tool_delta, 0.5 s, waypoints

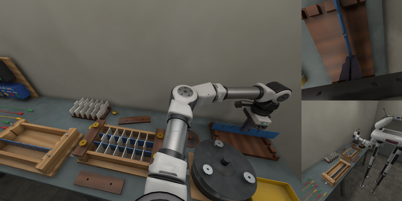R 476 473 360, 0 100 0, 21 0 98, 2. Base. Camera 1409, 0 63 78, 100 0 0

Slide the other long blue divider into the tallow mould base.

R535502413500500500498 B500500500
